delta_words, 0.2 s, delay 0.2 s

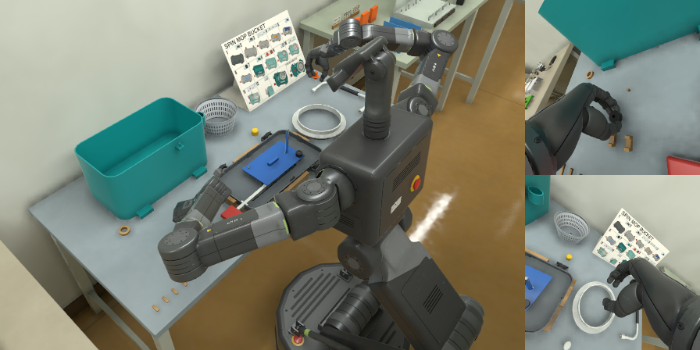R 194 864 1361, 0 100 0, -68 0 73, 30, tips 14 24 124, 24 70 126, 6 69 125, -10 40 66, -21 39 60. L -233 1125 894, 0 100 0, 98 0 -19, 18, tips 15 -29 124, 25 -60 126, 6 -62 126, -10 -40 58, -21 -40 53. Base. Camera 1848, 0 71 71, 100 0 0

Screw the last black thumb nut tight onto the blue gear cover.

R right 0 close 1t500500500i500501500m500500500l500500500 L right 31 up 56 away 39 close 15t503478493i498511496m500511496r500499499l500499499 B500500500
